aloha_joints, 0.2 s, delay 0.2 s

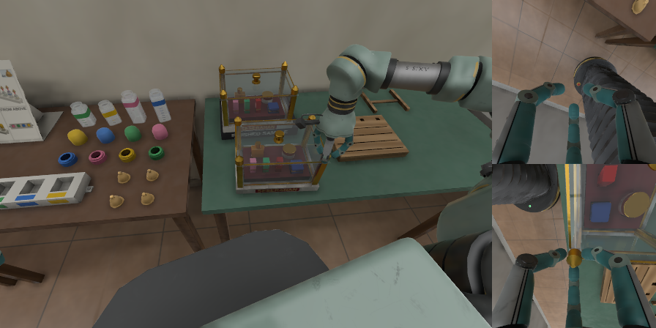R joints 97 69 -103 115 -121 108 -122, 386 -380 178, -12 -3 -99, 67 -74 -6, 27, tips 0 -22 146, 19 11 146, -18 10 146. L joints 121 78 -107 138 -114 116 -27, 299 344 273, 0 0 -100, 67 -74 0, 34, tips 0 25 146, 21 -13 147, -22 -13 147. Torso joints 409. Base. Camera 93 -26 638, 58 -21 -79, -34 -94 0
[2.115, 1.367, -1.861, 2.414, -1.994, 2.025, -0.466, 0.24, 0.000, 0.025, 0.146, 0.021, -0.013, 0.147, -0.022, -0.013, 0.147, 1.700, 1.208, -1.804, 2.002, -2.115, 1.886, -2.125, 0.19, 0.000, -0.022, 0.146, 0.019, 0.011, 0.146, -0.018, 0.010, 0.146, 0.409, 0.000, 0.000, 0.000]

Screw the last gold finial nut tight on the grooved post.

[2.115, 1.367, -1.861, 2.414, -1.994, 2.025, -0.466, 0.24, 0.000, 0.025, 0.146, 0.021, -0.013, 0.147, -0.022, -0.013, 0.147, 1.702, 1.216, -1.803, 2.013, -2.114, 1.873, -2.156, 0.23, 0.000, -0.024, 0.146, 0.020, 0.012, 0.146, -0.021, 0.012, 0.146, 0.409, 0.000, 0.000, 0.000]
